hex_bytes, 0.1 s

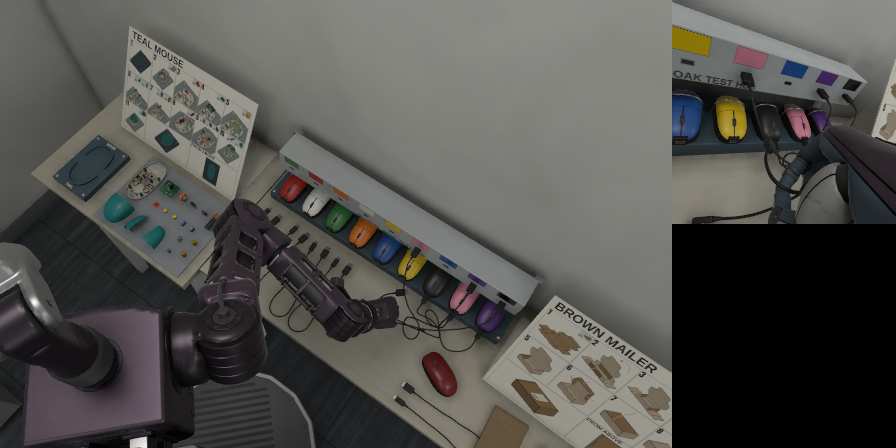R 117 1166 355, -5 97 24, 98 -1 22, 0, tips 14 35 91, 16 42 92, 6 38 54, -8 36 48, -18 34 44. Base. Camera 1293, 2 90 43, 100 -2 0

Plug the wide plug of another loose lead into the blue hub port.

8077D281B80F8027BCFFF800800800800800800800800800800800800800800800800800800
